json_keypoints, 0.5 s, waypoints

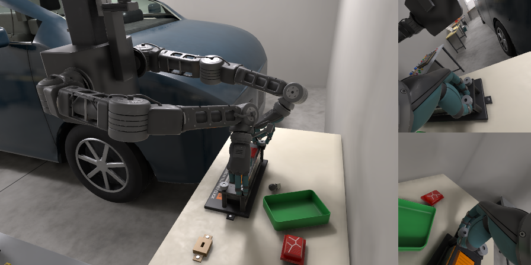R 601 -169 960, 1 0 -100, 10 -99 0, 19, tips 15 29 124, 24 61 126, 6 63 126, -11 43 56. L 600 130 964, -1 -1 -100, 93 37 -1, 18, tips 16 -29 124, 24 -63 126, 6 -62 125, -10 -43 56. Base. Camera 770 -866 1517, -36 82 -45, 93 37 -6
{"right": {"points": [599.2, -169.4, 1080.2, 598.8, -150.3, 960.2, 602.7, -188.6, 960.2], "thumb": [15.4, 28.7, 124.3], "index": [24.0, 61.4, 125.7], "middle": [6.4, 63.1, 125.8], "ring": [-10.8, 42.8, 55.9]}, "left": {"points": [601.1, 130.7, 1084.0, 617.6, 137.2, 963.8, 582.0, 123.0, 964.3], "thumb": [16.2, -29.1, 124.1], "index": [24.2, -62.6, 125.5], "middle": [5.7, -62.2, 125.0], "ring": [-9.9, -43.3, 55.9]}, "base": [0.0, 0.0, 0.000]}

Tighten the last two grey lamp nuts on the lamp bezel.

{"right": {"points": [599.3, -169.4, 1080.4, 589.7, -142.3, 960.3, 611.3, -195.8, 960.4], "thumb": [14.6, 20.2, 124.4], "index": [23.5, 73.9, 124.9], "middle": [6.8, 72.4, 124.9], "ring": [-10.8, 41.8, 60.9]}, "left": {"points": [601.3, 130.6, 1083.6, 624.2, 145.9, 963.4, 576.9, 114.7, 963.8], "thumb": [16.0, -20.3, 124.4], "index": [23.5, -72.9, 125.7], "middle": [5.7, -71.8, 125.3], "ring": [-9.9, -41.3, 61.9]}}
